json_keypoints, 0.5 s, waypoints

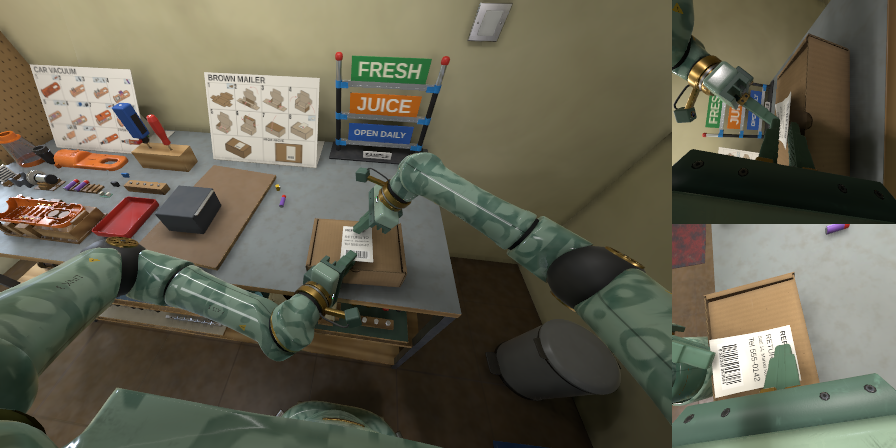R 535 5 871, -3 50 -86, 100 6 0, 0. L 436 18 876, 86 -43 -26, -23 12 -97, 13. Base. Head 8 50. Camera 154 10 1336, 64 9 -77, 14 -99 0
{"right": {"points": [538.6, -55.0, 974.3, 525.4, 4.7, 870.5, 545.4, 5.8, 870.5]}, "left": {"points": [331.9, 69.4, 907.3, 431.8, 20.0, 859.9, 439.5, 16.1, 891.9]}, "base": [0.0, 0.0, 0.000], "head": [0.140, 0.874]}

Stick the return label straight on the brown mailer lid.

{"right": {"points": [538.8, -53.8, 967.3, 525.3, 5.0, 863.1, 545.2, 6.1, 863.0]}, "left": {"points": [314.7, 89.3, 924.2, 413.3, 46.5, 868.3, 423.5, 42.1, 899.6]}, "base": [0.0, 0.1, 0.000]}
